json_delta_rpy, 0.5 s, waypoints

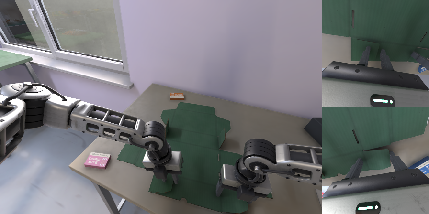R 368 -147 23, 0 -1 -100, -1 -100 1, 77. L 370 53 25, 1 -25 -97, 0 -97 25, 30. Base. Camera 122 21 528, 76 20 -62, 25 -97 0

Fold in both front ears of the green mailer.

{"right": {"position": {"x": 0.6, "y": 43.5, "z": 41.2}, "rotation": {"roll": 8.0, "pitch": -0.1, "yaw": 0.3}, "grip": 0.45}, "left": {"position": {"x": -0.6, "y": -1.2, "z": -6.0}, "rotation": {"roll": -0.1, "pitch": 0.5, "yaw": 0.0}}}
